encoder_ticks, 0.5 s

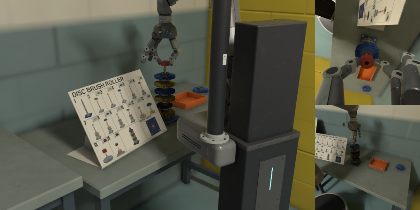R joints 2 8 2 101 -24 84 -57, 541 0 293, 0 0 -100, 84 55 0, 33, tips 0 -31 175, 30 97 176, 0 26 177, -30 95 176. Torso joints 639. Base. Camera -873 792 651, 83 -44 -34, -47 -88 0
2073,2144,2075,3195,1771,3001,1398,33,0,-31,175,30,97,176,0,26,177,-30,95,176,639,0,0,2048

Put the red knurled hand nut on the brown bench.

2073,2141,2075,3183,1763,3022,1391,19,0,-12,169,30,96,176,0,-2,166,-30,94,176,638,0,0,2048
